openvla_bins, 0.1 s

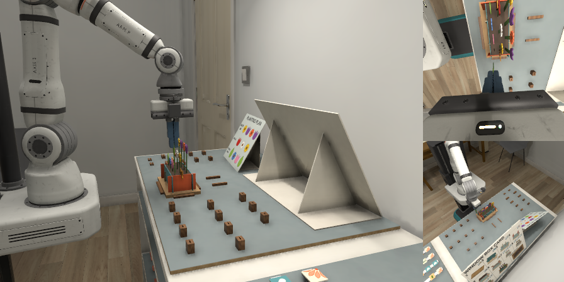R -106 6 875, 2 98 21, 95 -8 29, 1. Camera 359, -1 -98 -21

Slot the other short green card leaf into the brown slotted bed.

127 129 136 128 128 128 0
